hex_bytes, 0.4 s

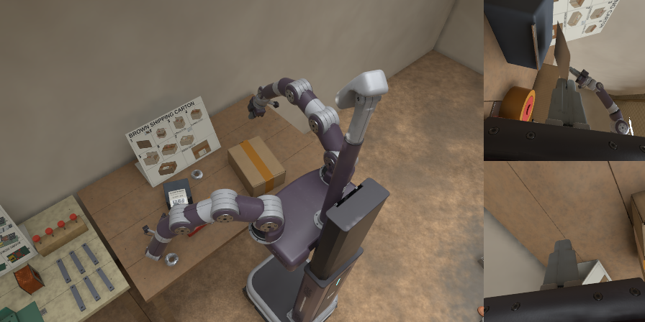R 39 1340 1354, -28 93 24, 24 31 -92, 0. L -295 1360 822, 26 10 96, 1 -99 10, 0. Base. Camera 1494, -1 78 62, 100 1 0

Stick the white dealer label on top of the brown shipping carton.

66EB766707086C68EFFFF5B2944AA68688827E9FFF800800800
